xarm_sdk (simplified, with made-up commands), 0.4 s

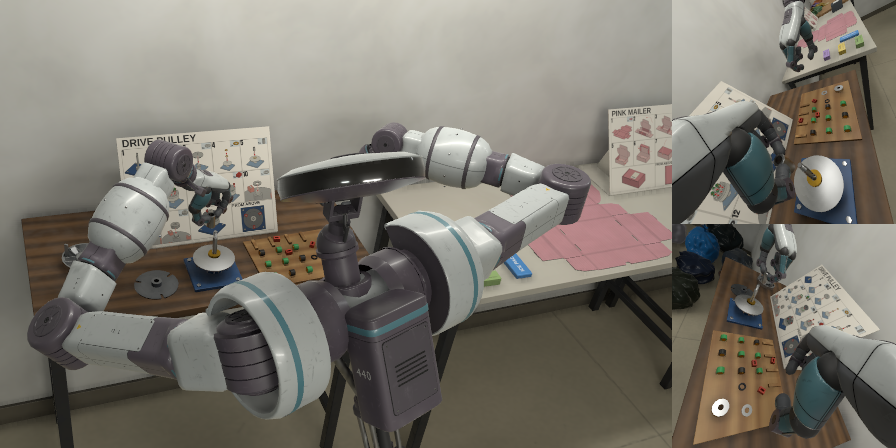R 595 -417 155, 1 -1 -100, 72 69 0, 21, tips 24 30 133, 25 87 135, 8 54 93. L 688 -90 168, 1 -4 -100, -26 97 -4, 6, tips 24 -38 133, 27 -74 135, 9 -56 78. Camera -622 760 1326, 58 -57 -59, -62 -77 13
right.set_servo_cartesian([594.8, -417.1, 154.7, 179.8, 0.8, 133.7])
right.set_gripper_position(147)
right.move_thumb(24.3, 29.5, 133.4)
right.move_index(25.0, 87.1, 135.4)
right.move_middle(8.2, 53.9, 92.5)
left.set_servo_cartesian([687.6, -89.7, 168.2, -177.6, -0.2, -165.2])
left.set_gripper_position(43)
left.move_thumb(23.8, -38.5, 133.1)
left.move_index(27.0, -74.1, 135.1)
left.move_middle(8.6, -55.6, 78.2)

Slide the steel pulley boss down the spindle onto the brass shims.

right.set_servo_cartesian([594.8, -417.0, 154.8, 179.8, 0.8, 133.7])
right.set_gripper_position(149)
right.move_thumb(24.4, 29.3, 133.5)
right.move_index(24.9, 87.2, 135.3)
right.move_middle(8.2, 53.8, 92.5)
left.set_servo_cartesian([683.1, -91.7, 165.8, -177.1, 0.2, -165.3])
left.set_gripper_position(0)
left.move_thumb(25.3, -43.9, 131.4)
left.move_index(27.9, -68.6, 132.7)
left.move_middle(8.6, -55.6, 78.1)
